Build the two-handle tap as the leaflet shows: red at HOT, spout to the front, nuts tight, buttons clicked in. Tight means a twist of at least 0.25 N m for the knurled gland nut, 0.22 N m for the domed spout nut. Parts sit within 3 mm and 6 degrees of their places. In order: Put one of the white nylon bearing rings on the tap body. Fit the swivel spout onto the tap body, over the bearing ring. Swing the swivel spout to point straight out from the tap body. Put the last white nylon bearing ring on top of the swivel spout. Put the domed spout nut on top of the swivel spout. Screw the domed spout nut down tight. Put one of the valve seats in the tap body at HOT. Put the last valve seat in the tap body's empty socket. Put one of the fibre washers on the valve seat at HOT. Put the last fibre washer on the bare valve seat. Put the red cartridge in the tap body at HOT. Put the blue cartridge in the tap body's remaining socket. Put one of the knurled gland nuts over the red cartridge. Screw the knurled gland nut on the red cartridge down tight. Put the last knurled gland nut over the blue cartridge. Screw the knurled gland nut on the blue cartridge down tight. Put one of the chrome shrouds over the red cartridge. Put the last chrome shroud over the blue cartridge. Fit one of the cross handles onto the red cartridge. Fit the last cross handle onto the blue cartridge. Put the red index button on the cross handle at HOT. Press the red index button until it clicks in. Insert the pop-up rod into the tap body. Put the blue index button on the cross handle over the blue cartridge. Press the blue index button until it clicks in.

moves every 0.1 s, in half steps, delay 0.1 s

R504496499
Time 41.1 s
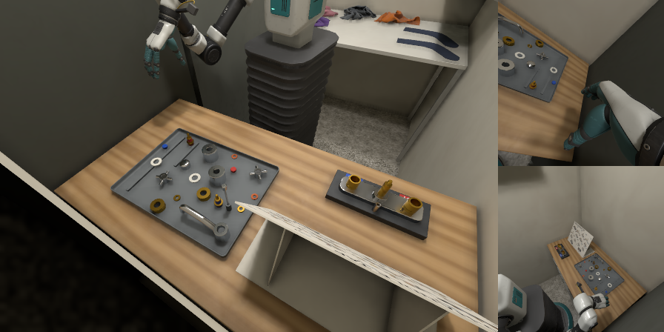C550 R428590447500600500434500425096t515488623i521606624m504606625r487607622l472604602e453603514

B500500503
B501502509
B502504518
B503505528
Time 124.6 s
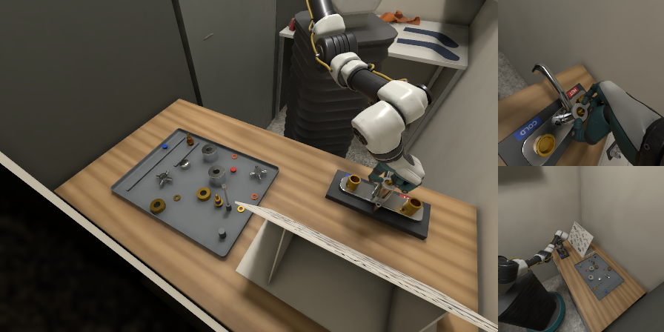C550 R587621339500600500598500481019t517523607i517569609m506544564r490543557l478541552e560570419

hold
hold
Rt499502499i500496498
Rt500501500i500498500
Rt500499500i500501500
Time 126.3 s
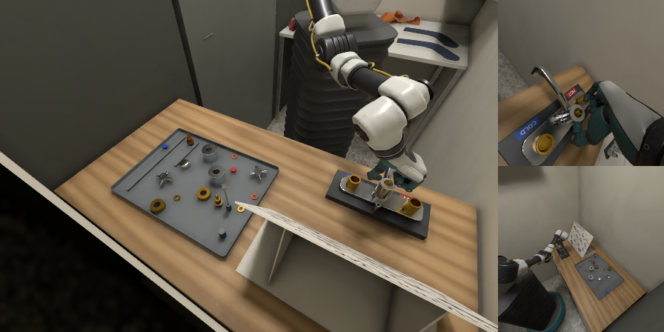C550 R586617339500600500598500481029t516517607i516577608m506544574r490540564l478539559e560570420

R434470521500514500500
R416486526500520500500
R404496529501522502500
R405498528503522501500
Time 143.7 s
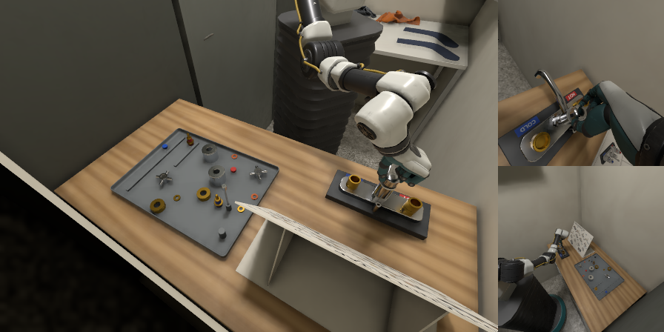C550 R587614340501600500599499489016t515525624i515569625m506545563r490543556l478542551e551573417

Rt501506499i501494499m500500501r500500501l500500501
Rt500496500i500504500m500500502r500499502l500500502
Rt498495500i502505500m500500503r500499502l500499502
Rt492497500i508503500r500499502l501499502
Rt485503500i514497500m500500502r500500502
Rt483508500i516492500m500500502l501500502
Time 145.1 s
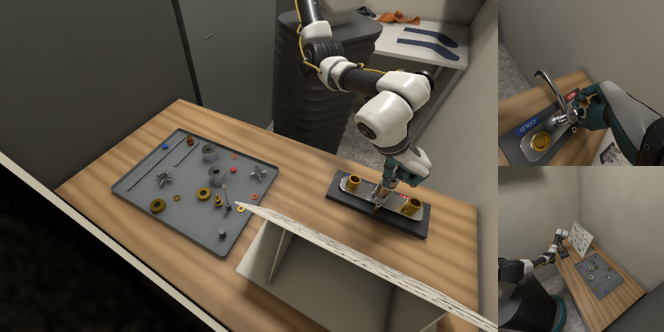C550 R587614339501600500599499489007t501531625i530562625m506545568r490542561l478541556e551573417

Rt514509497i492492496
Rt514510496i492491496
Rt513512497i492490497r500500501
Rt512513497i494489497
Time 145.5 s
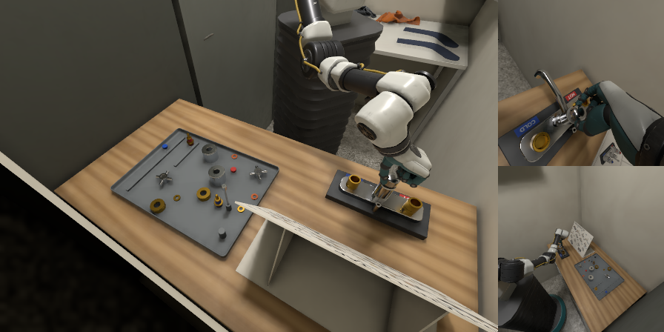C550 R587614339501600500599499489014t509526625i521567625m506545569r490542561l478541556e551573417

hold
Rt504499499i498502500
Rt502496499i498505500
R501496504t501496500i499505500
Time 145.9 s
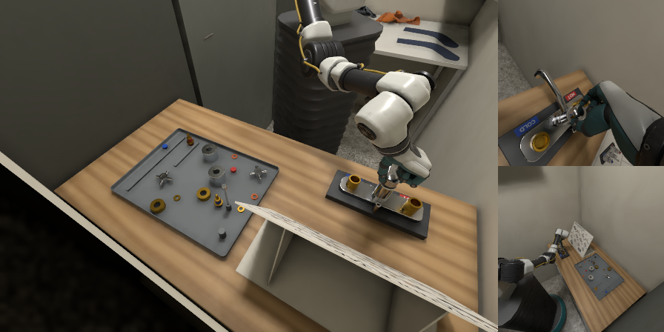C550 R587614339501600500599499489017t516525625i515569625m506545569r490542562l478541556e551573417

Rt495497500i504503500
Rt487501500i512499500
Rt481506500i517494500
Rt483509500i515491500
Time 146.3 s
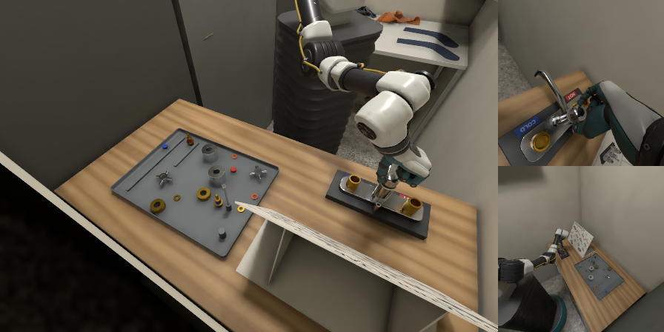C550 R587614340501600500599499489021t508522625i523572626m506545569r490542562l478541556e551573417

Rt493510500i507491499
Rt503512499i498489498
Rt510513499i493487497
Rt512509500
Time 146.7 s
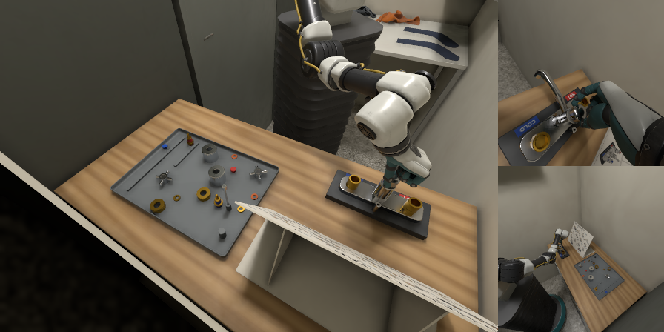C550 R587614339501600500599499489005t498533624i532561625m506545569r490542562l478541556e551573417

Rt511507500i494492498
Rt511507499i493492497
Rt512507499i492492497
Rt513508498i492492497
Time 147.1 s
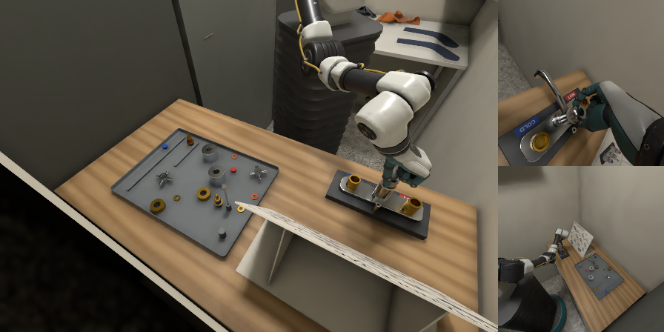C550 R587614339501600500599499489008t501531625i529563625m506545569r490542562l478541556e551573417

Rt514509497i492492496
Rt514511496i492491496
Rt513512496i493490496
Rt511514497i495488497
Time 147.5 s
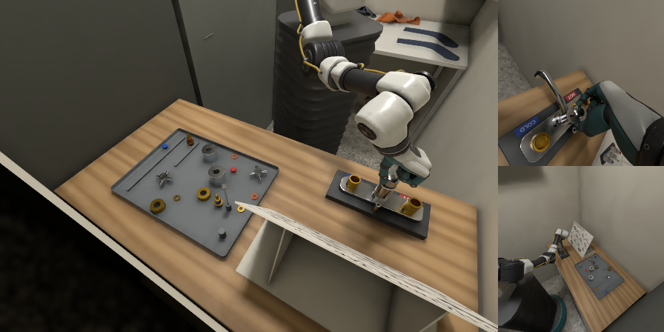C550 R587614339501600500599499489016t511526624i518568625m506545569r490542562l478541556e551573417

Rt505500500i496501500
Rt503498500i498503500
Rt502496500i499505500
Rt498497500i502503500
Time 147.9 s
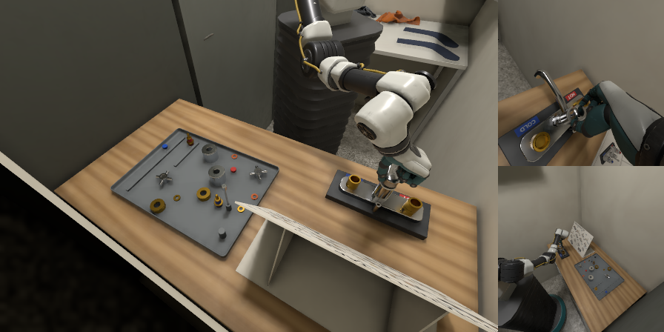C550 R587614339501600500599499489019t517524625i514571625m506545569r490542562l478541556e551573417

Rt490499500i509501500
Rt483504500i516496500
Rt482508500i517492500
Rt489509500i511491500
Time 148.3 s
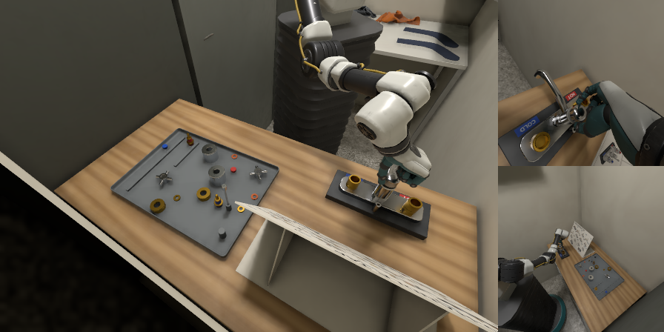C550 R587614339501600500599499489017t501525625i530569626m506545569r490542562l478541556e551573417

Rt499511500i501490499
Rt508513499i494488497
Rt510513499i492487497
Rt511508500i494491498
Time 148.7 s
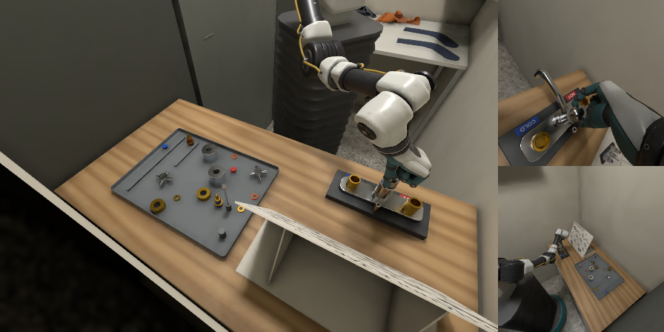C550 R587614339500600500599500489005t498533625i532561625m506545569r490542562l478541556e551573417

Rt512507499i494492497
Rt513507499i493492497
Rt513508498i492492496
Rt513509497i491492496
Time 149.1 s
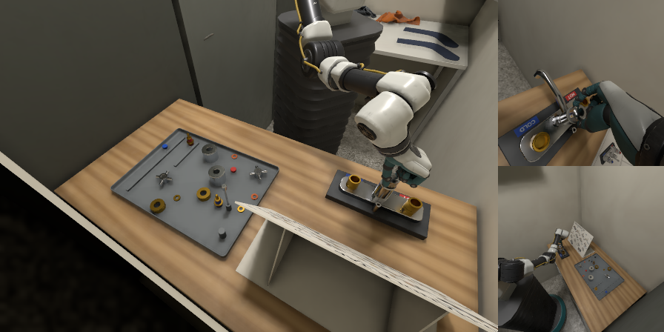C550 R587614339501600500599499489010t503529625i528563626m506545569r490542562l478541556e551573417

Rt513511496i492491496
Rt513512496i493490496
Rt511513496i495489497
Rt509514496
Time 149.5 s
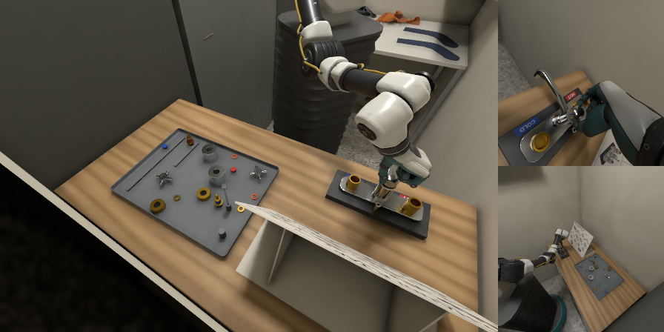C550 R587615339501600500599499489015t512526625i518568625m506545569r490542562l478541556e551573417

Rt504499500i498502500
Rt502496500i499505500
Rt500495500
Rt493497500i505503500
